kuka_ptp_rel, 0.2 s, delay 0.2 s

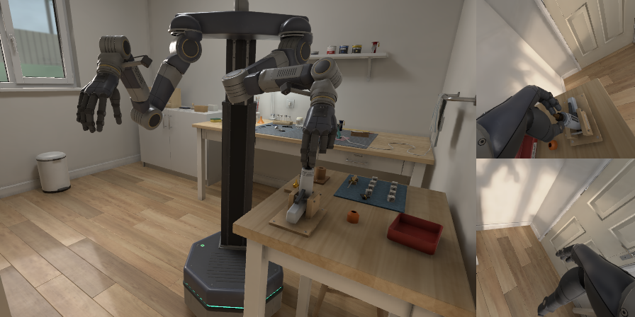R joints 57 36 -37 110 32 -98 -2, 473 -339 212, 0 0 -100, 100 0 0, 96, tips 15 -12 123, 21 106 124, 4 106 125, -13 107 122, -28 104 102. L joints -44 65 87 97 -31 -82 -69, 540 201 150, 0 1 -100, -96 30 1, 20, tips 15 -30 124, 23 -65 125, 5 -64 125, -10 -41 60, -21 -39 54. Torso joints 628. Base. Camera 1178 45 335, -96 -3 -28, -4 100 3

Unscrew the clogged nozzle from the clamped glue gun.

L: PTP_REL {A1 7.40, A2 0.27, A3 -4.12, A4 -8.48, A5 0.65, A6 -9.66, A7 -12.65}
L: GRIP(20.8)
L: SET_index({index_x -0.2, index_y 1.3, index_z 0.1})
L: SET_little({little_x -0.4, little_y 0.7, little_z 1.1})
